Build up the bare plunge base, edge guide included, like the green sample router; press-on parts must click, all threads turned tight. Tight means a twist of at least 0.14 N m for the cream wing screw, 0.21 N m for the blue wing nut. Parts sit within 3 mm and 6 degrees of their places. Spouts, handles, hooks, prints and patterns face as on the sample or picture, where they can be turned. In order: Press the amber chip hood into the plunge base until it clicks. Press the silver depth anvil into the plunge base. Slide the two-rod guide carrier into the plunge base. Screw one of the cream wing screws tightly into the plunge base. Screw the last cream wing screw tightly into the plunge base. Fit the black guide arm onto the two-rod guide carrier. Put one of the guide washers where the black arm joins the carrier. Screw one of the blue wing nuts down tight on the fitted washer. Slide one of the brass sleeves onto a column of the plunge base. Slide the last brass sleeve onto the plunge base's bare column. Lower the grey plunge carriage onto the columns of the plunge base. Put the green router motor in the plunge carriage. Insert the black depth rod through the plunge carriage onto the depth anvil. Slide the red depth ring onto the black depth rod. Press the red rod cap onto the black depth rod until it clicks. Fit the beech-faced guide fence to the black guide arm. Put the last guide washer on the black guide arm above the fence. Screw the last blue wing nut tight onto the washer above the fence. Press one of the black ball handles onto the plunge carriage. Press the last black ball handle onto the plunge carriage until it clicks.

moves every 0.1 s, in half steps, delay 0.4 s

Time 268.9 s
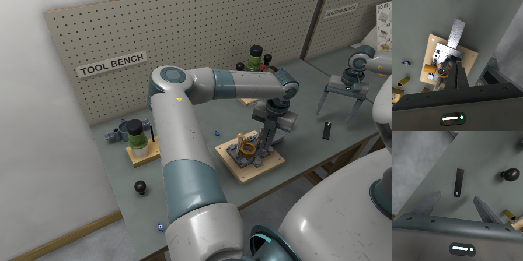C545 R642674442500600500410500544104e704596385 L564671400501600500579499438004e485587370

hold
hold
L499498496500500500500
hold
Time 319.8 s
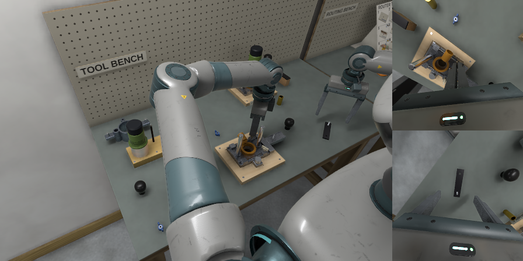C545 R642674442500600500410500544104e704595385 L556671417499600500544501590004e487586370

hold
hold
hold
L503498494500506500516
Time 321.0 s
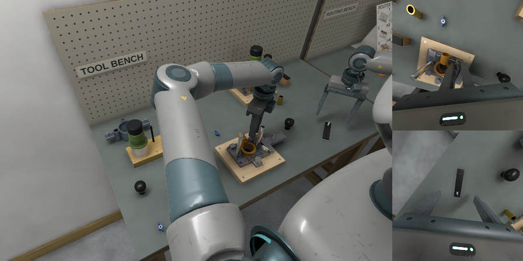C545 R642674442500600500410500544104e704595385 L556671417499600499557501582020e487586370

R502530496500500500460 L497458497
R502548496500498500460 L488428492
R502556496501498501476 L475406482e472442485
R499550496 L447402467e443436474
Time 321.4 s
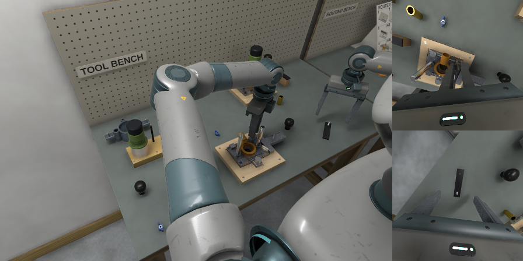C545 R642674442500600500410500544092e704595385 L556671417499600499557501582020e487586370

R499540496 L423406452e419436463
R499522496 L402424441500500500500e400448454
R500510497 L388436435e390458446
L381450430e388468441
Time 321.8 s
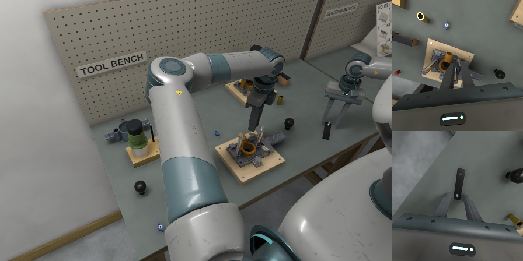C545 R642683442500600499410500543040e703596386 L552658415499600500557501582020e483577368

L378460427e385472432
L377470426
L377476426
L374482426
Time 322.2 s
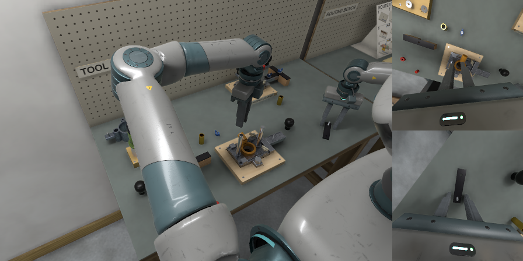C545 R642686442500600500410500543040e703597386 L538648407499600500557500582020e470571362

L374486426e394498410
L373490427e399498403
L374494426
L374498426
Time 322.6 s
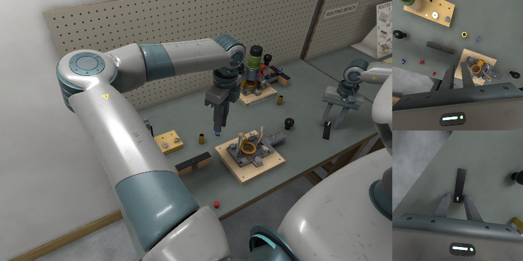C545 R642686442499600500410500543040e703597386 L516642394499600500557500582020e446567346

L374502426
L374508426e419520387
L374514426e425522381
L375520427e432526380
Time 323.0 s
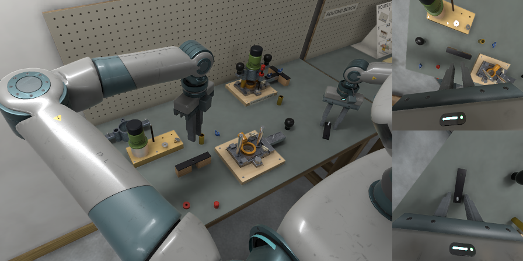C545 R642686442499600500410500543040e703597386 L495641383500600500557500582020e429567329

L381526430
L396534438
L414540449
R499498499 L442540464
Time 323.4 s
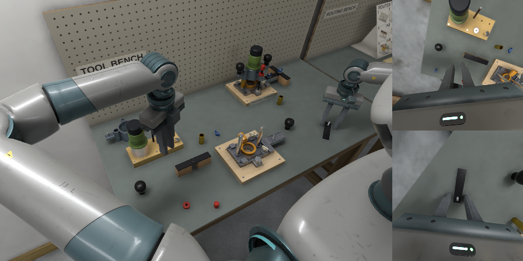C545 R642686442499600500410500543040e703597386 L474643371500600500557500582020e416571310

L463538477
L483526488
L492514494
hold
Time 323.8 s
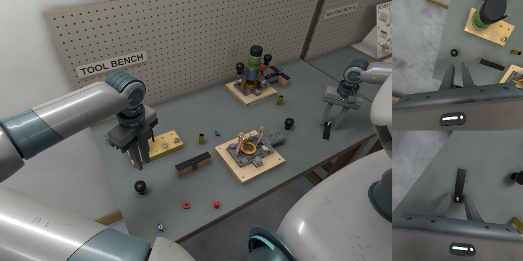C545 R642686442500600500410500543040e703597386 L459649363500600500557500582020e409577295

hold
hold
R500498497500500500460
hold
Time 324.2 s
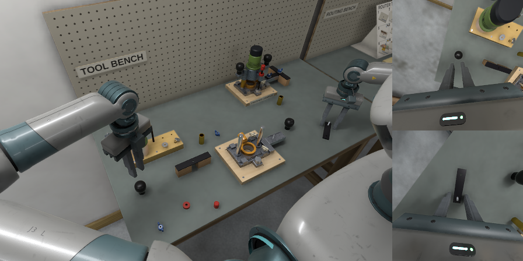C545 R642686442500600500410500543040e703597386 L457653362499600499557501582020e408579293

L500498497
hold
hold
hold
R492482494501504499500
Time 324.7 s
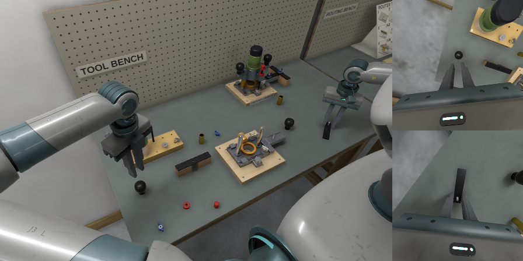C545 R642686442500600500410500543024e703597386 L457653362499600499557501582020e408579293

R478466491501508499500
R450446481500518500500
R423436470500528500500
R401434461500536500500
R386438456500542500500
R376444451499546501500e441470566
R372450450499548501500e431464572
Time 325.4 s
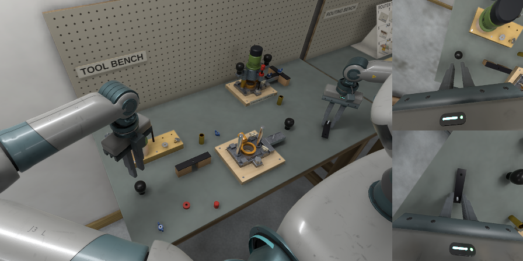C545 R639683441500600500412500547024e702596387 L457653362499600499557501582020e408579293

R372458450499550501500e416462577
R373464451499548501500e412462576
R383476453499544501500
R400488459499538501500
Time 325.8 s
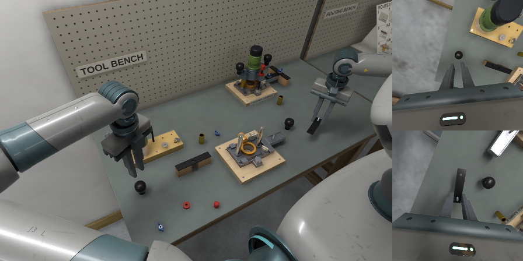C545 R622673435500600501424500565024e696593394 L457653362499600499557501582020e408579293

R428504469499528501500
R454514480500518503500
R476514489501510501500
hold
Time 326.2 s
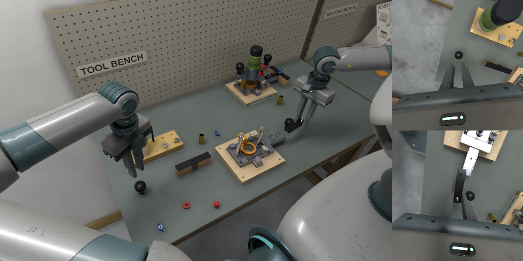C545 R599667427500600500447500585024e679586409 L457653362499600499557501582020e408579293

hold
hold
hold
hold
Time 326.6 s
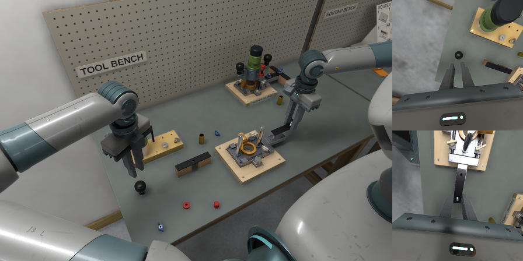C545 R591669424500600500456500590024e674586412 L457653362499600499557501582020e408579293

R501498499
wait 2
R501502499
R501506499499500501500
R501510501
R501510501
R503510500
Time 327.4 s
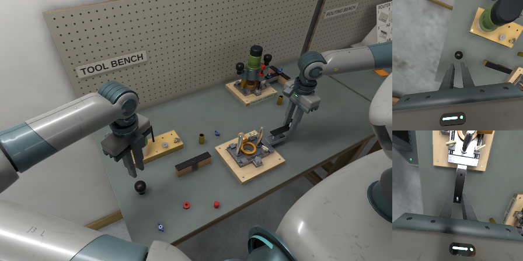C545 R591669424500600500457500590024e674586412 L457653362499600499557501582020e408579293

R501510499
R500510497
R500510497
R501512499
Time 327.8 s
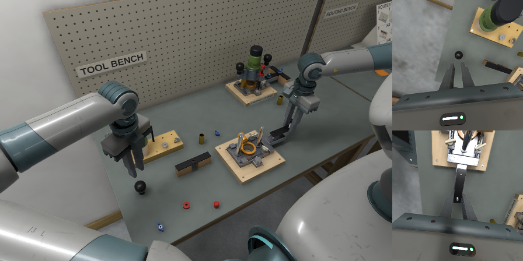C545 R591671424499600499457500590024e675587412 L457653362499600499557501582020e408579293

R501512499
R501512499
R500510497
R500510497
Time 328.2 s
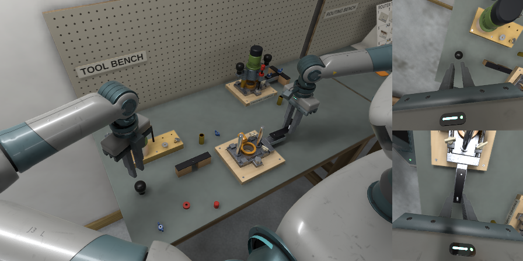C545 R592673424499600499457500590024e674588413 L457653361499600500557501582020e408579293

R500510497
R500510497
R500508497
R500498497
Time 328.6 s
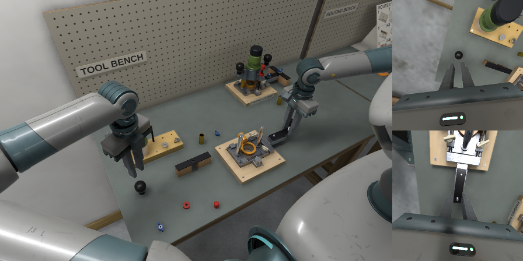C545 R592675424499600499457500590024e674589413 L457653362499600499557501582020e408579293

hold
R501496499
hold
hold
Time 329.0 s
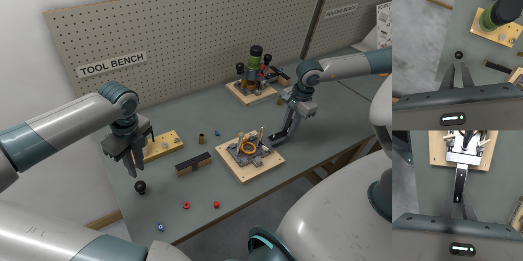C545 R591676424499600499457500590024e674590413 L457653361499600500557501582020e408579293

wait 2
R500496500500498500500
R500494500
R499496499
R499500499
R499504499
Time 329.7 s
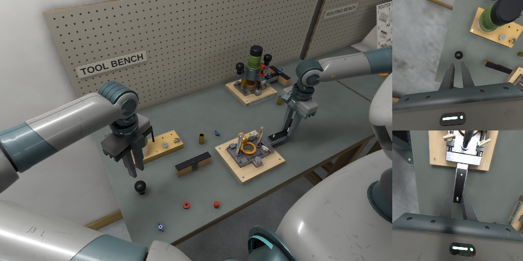C545 R592676424499600499457500590024e674590413 L457653362499600499557501582020e408579293

R499506499
R500504497
R500502497
hold
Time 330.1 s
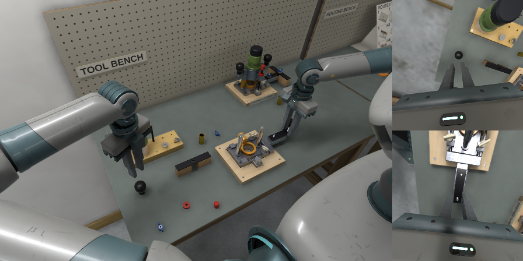C545 R591676424500600499456500590024e674590413 L457653362499600499557501582020e408579293

hold
R501500499500500500510
hold
hold
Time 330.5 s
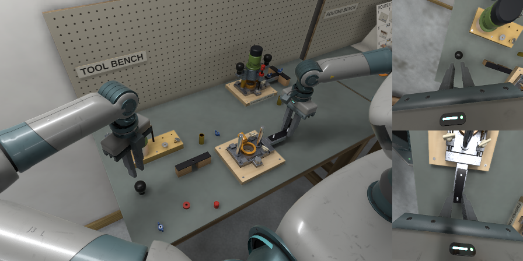C545 R591677424499600500456500590024e674590413 L457653361499600500557501582020e408579293

hold
R500492497
R500474497
R497450497
